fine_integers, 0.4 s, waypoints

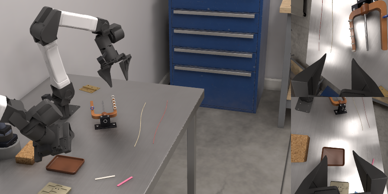R 249 -23 116, 15 63 -77, 91 22 35, 75. L 253 445 113, 46 -7 -88, -89 -9 -45, 75. Camera 996 -1205 914, -32 84 -44, 94 34 -4
24868,-2326,11647,-15689,-22388,-9249,7500,25303,44476,11281,-20636,19141,-5797,7500

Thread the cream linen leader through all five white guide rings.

24868,-2330,11647,-15691,-22387,-9250,7500,27431,44844,10499,-13140,24168,-4902,3692
